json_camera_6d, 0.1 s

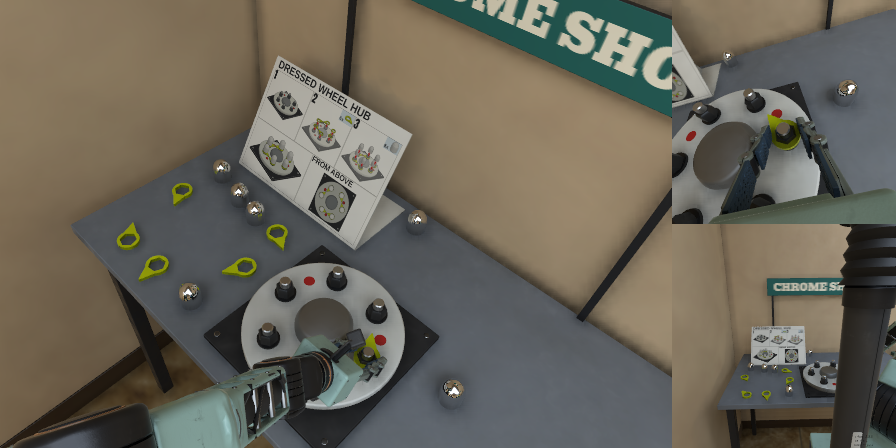R 54 239 959, 47 7 88, 73 53 -43, 44. Base. Camera 951, 6 -67 -74
{"arm": {"position": [0.054, 0.239, 0.959], "rotation": [0.502, -0.842, -0.197, 0.726, 0.534, -0.433], "gripper": 0.044}, "base": [0.000, 0.000, 0.000]}

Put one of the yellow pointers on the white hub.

{"arm": {"position": [0.054, 0.243, 0.963], "rotation": [0.501, -0.843, -0.197, 0.727, 0.533, -0.433], "gripper": 0.035}, "base": [0.000, 0.000, 0.000]}
